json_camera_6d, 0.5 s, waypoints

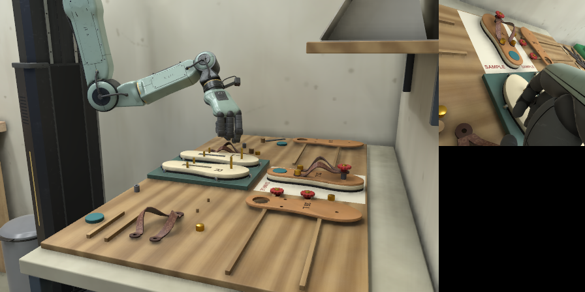R 34 -10 1170, 5 97 23, 34 20 -92, 16, tips 22 32 129, 23 81 131, 8 53 90, -13 48 80. Base. Camera 343, 0 -97 -25
{"arm": {"position": [0.034, -0.010, 1.170], "rotation": [0.937, -0.124, 0.325, 0.344, 0.196, -0.918], "gripper": 0.016, "thumb": [0.022, 0.032, 0.129], "index": [0.023, 0.081, 0.131], "middle": [0.008, 0.053, 0.090], "ring": [-0.013, 0.048, 0.080]}, "base": [0.000, 0.000, 0.000]}

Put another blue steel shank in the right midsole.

{"arm": {"position": [0.074, -0.026, 1.224], "rotation": [0.591, -0.220, 0.776, 0.805, 0.106, -0.584], "gripper": 0.016, "thumb": [0.022, 0.032, 0.129], "index": [0.023, 0.081, 0.130], "middle": [0.008, 0.053, 0.089], "ring": [-0.013, 0.048, 0.080]}, "base": [0.000, 0.000, 0.000]}
